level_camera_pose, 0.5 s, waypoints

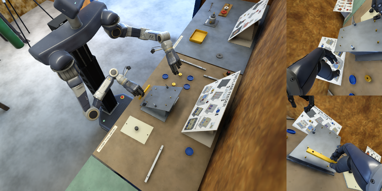R -99 910 581, 45 85 -25, 66 -51 -55, 7, tips 15 35 125, 23 56 126, 6 58 125, -10 43 56, -22 42 51. L 146 821 698, 41 87 -26, -3 29 96, 28, tips 15 -25 124, 24 -68 125, 6 -68 125, -10 -40 66, -21 -39 59. Base. Camera 1008, -8 84 53, 100 10 0
R475728395545585475566449445007t500500500i500500500m500500500r500500500l500500500 L536705425541587474497529596028t500500500i500500500m500500500r500500500l500500500 B500500500

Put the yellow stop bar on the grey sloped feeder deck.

R479735397547585474568447449000t504518494i498489495m499492496 L537706423542587473500529596030t500501500i500499500m501498500r500500499l500500501
